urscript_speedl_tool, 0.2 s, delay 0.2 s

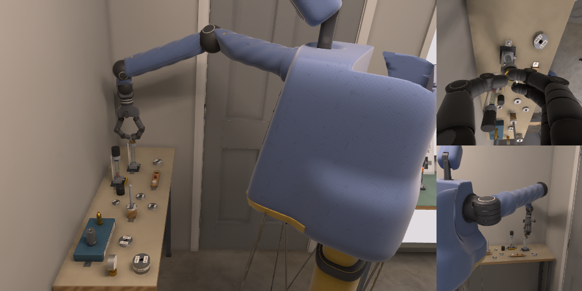R -392 741 1521, 8 99 -9, 99 -7 7, 2, tips 0 -14 158, 15 7 157, -15 15 161. Base. Camera 913, 3 44 90, 100 -6 0

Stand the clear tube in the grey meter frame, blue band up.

speedl(in_tool([-0.001, -0.002, 0.012, 0.00, 0.00, 0.00]), a=5)
rq_move(255)
set_thumb([0.000, 0.000, 0.000])
set_index([0.000, 0.000, 0.000])
set_middle([0.000, 0.000, 0.000])
set_base([0.000, 0.000, 0.00])
